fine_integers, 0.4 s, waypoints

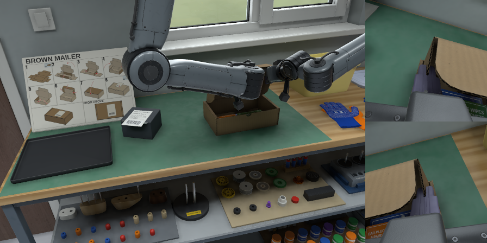R 327 -105 963, 84 3 -54, 1 -100 -3, 2. L 309 111 962, 83 13 -53, 17 -99 2, 2. Base. Camera -637 348 1376, 87 -10 -49, -15 -99 -6
32696,-10465,96268,-27257,131,-14943,222,30895,11115,96191,-26864,-2455,-14820,221,0,0,0

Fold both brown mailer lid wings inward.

29405,-11013,92135,-23129,30,-20277,0,27617,11025,91957,-23077,-1936,-20342,0,-25,-4,1
